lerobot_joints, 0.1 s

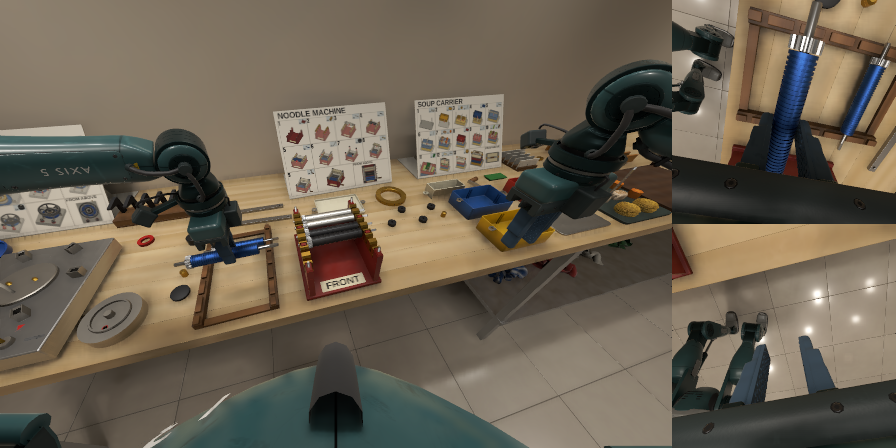R joints 90 70 -70 117 -80 107 34, 377 -309 224, -1 1 -100, 26 -96 -1, 32. L joints 111 52 -112 115 -82 80 -14, 415 218 143, 2 1 -100, 96 28 2, 24. Torso joints 437. Base. Head 0 42. Camera 113 0 492, 74 0 -67, 0 -100 0
{"right_j1.pos": 90.1, "right_j2.pos": 69.5, "right_j3.pos": -70.4, "right_j4.pos": 117.1, "right_j5.pos": -80.1, "right_j6.pos": 107.4, "right_j7.pos": 33.9, "right_grip.pos": 29, "left_j1.pos": 111.4, "left_j2.pos": 51.7, "left_j3.pos": -112.2, "left_j4.pos": 115.1, "left_j5.pos": -81.7, "left_j6.pos": 79.9, "left_j7.pos": -13.6, "left_grip.pos": 22, "t1.pos": 437.0, "forward.pos": 0.0, "left.pos": 0.0, "turn_left.pos": 0.0, "pan.pos": 0.0, "tilt.pos": 42.0}

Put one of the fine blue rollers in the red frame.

{"right_j1.pos": 90.1, "right_j2.pos": 69.6, "right_j3.pos": -70.4, "right_j4.pos": 117.1, "right_j5.pos": -80.2, "right_j6.pos": 107.4, "right_j7.pos": 33.9, "right_grip.pos": 29, "left_j1.pos": 112.4, "left_j2.pos": 46.5, "left_j3.pos": -110.9, "left_j4.pos": 117.2, "left_j5.pos": -85.7, "left_j6.pos": 79.0, "left_j7.pos": -5.7, "left_grip.pos": 0, "t1.pos": 437.1, "forward.pos": 0.1, "left.pos": 0.1, "turn_left.pos": 0.0, "pan.pos": -0.1, "tilt.pos": 42.0}
